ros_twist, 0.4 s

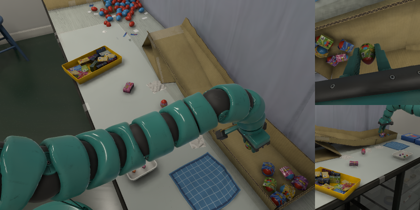R 811 -221 92, 35 -2 -94, 4 100 0, 30. Camera 349 -479 732, 31 62 -72, 89 -45 -1

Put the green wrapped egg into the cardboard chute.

twist: {linear: {x: 0.008, y: -0.016, z: -0.132}, angular: {x: 0.01, y: 0.02, z: -0.01}}
gripper: {position: 0.025}
